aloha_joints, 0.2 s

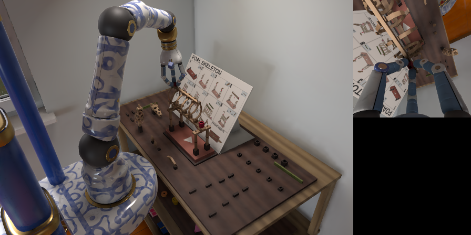R joints -18 22 12 89 -8 69 -81, 490 208 288, 4 -4 -100, -40 92 -5, 15, tips 0 -18 147, 11 6 146, -14 8 147. Torso joints 508. Base. Camera -122 -633 833, 48 66 -57, 78 -62 -6
[-0.316, 0.384, 0.211, 1.551, -0.140, 1.204, -1.420, 0.10, 0.000, -0.018, 0.147, 0.011, 0.006, 0.146, -0.014, 0.008, 0.147, 0.508, 0.000, 0.000, 0.000]

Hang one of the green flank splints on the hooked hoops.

[-0.316, 0.384, 0.211, 1.551, -0.140, 1.204, -1.420, 0.14, 0.000, -0.018, 0.146, 0.016, 0.009, 0.147, -0.016, 0.009, 0.146, 0.508, 0.000, 0.000, 0.000]
